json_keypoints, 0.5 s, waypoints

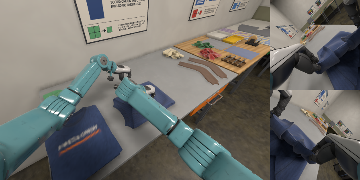R 541 57 948, 14 -10 -98, 81 -56 17, 3, tips 16 32 125, 21 50 126, 5 52 126. L 666 206 948, 14 -12 -98, -75 64 -18, 2, tips 15 -33 125, 22 -50 125, 5 -50 126. Base. Head 14 43. Camera 137 22 1397, 71 18 -68, 25 -97 0
{"right": {"points": [523.6, 68.0, 1065.9, 531.5, 63.0, 945.7, 550.5, 50.0, 949.8], "thumb": [15.5, 32.5, 124.7], "index": [21.0, 50.1, 125.6], "middle": [5.3, 51.6, 126.4]}, "left": {"points": [649.8, 219.4, 1066.5, 658.2, 212.5, 946.6, 674.4, 198.7, 950.4], "thumb": [15.1, -33.0, 124.8], "index": [21.7, -49.6, 125.5], "middle": [4.7, -49.6, 125.7]}, "base": [0.0, 0.0, 0.000], "head": [0.250, 0.752]}

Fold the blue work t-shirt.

{"right": {"points": [524.7, 66.7, 1065.5, 533.8, 61.0, 945.6, 550.0, 49.8, 949.0], "thumb": [20.5, 74.2, 103.8], "index": [18.0, 22.2, 109.6], "middle": [4.9, 35.5, 117.2]}, "left": {"points": [650.8, 218.1, 1066.4, 659.6, 210.8, 946.6, 674.7, 198.1, 950.1], "thumb": [20.9, -75.9, 102.8], "index": [17.3, -22.6, 110.4], "middle": [5.4, -35.1, 116.9]}, "base": [-0.2, -0.4, 0.000]}
